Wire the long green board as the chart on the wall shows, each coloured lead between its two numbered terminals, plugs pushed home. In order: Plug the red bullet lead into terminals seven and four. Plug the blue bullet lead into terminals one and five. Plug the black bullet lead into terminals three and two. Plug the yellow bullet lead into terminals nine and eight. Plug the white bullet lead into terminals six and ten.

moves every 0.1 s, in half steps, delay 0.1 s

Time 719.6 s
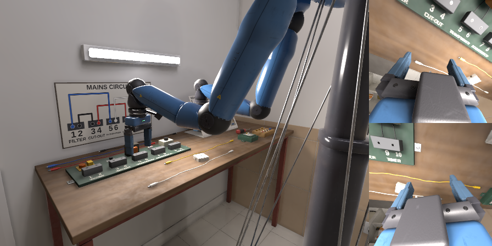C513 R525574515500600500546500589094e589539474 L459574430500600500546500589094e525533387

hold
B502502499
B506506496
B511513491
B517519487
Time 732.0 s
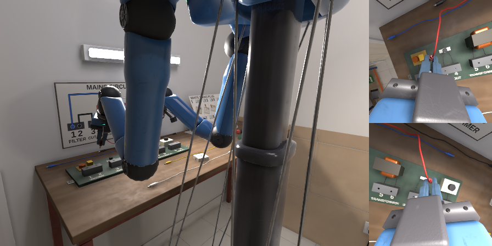C513 R462575497465586537535475590009e547566446 L417575450466588534592523532009e476565373

R519508454491520529500 L558510498531480490500
R519510454491520529500 L558510496531482490500
R517512456491518527500 L554514494527482493500
R516516462492516523500 L548520495523484493500
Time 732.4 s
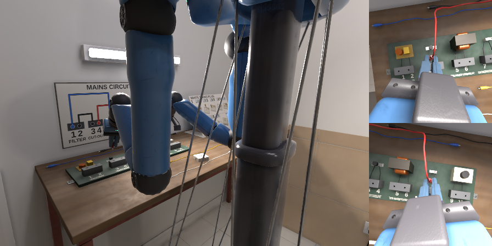C513 R466577486452579538552491585009e564565440 L429577450465580549587508549009e486566358

R511528475494510515500 L532528496515490494500
R505534487497504508500 L516534498508494497500
R502524496 L506524499
hold
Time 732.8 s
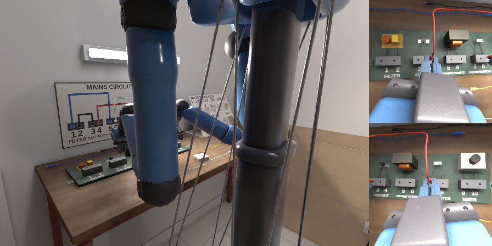C513 R468582481447576538558500581009e572564439 L436582449464576554583500556009e489565350

hold
hold
hold
hold
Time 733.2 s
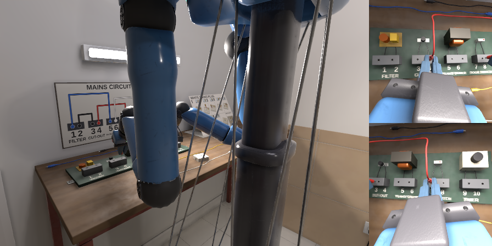C513 R468583481447576538558500581009e573564438 L436583449464576554583500556009e489565350

hold
hold
R498504500 L498504502504500502500
R498508500 L498508502506500503500
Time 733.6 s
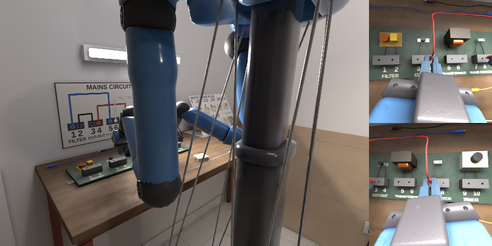C513 R468583481447576538558500581009e573564438 L436583449464576554583500556009e489565350

R500510500 L500510502
R502512500 L500510502
R500516500 L500516500
R500520500 L500522498
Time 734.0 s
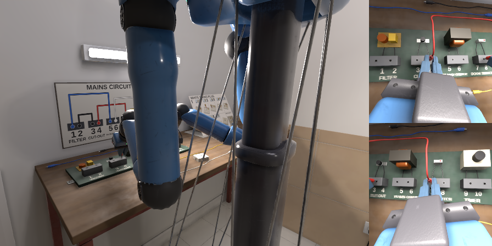C513 R468586481447576538558499581009e573564438 L435585450462574556583500556009e490565348

R500526500 L500526498
R500534500 L500532498
R500532500 L500532500
R500520500 L498520500
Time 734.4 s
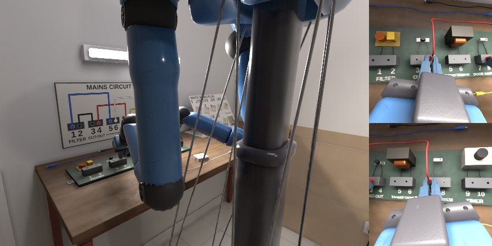C513 R468588481445573540558500581009e575563438 L435588450461572558583500556009e491564346

R500510500495500494500 L500510500
R500498500 L500498500
R500496500 L500496500
hold
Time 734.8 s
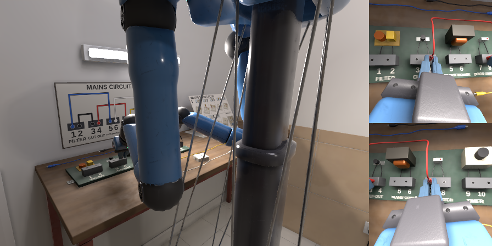C513 R468588481447575539558500581009e574564438 L435588450463574556583500556009e490565347

hold
hold
hold
hold
R500496500500500500519 L500496500502500500519
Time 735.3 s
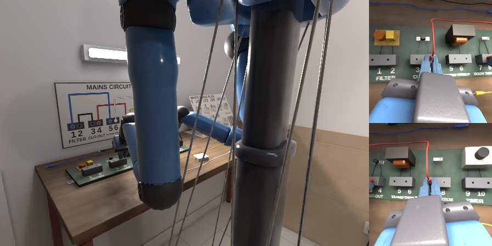C513 R468588481447576538558500581009e574564438 L435588450463574555583500556009e490565347

hold
hold
hold
hold
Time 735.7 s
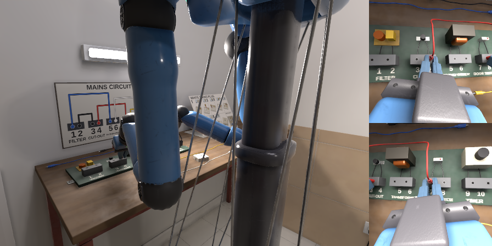C513 R468588481447576538558500581027e573564438 L435588450463574556583499556013e490564347

hold
hold
hold
R508494495 L505496491
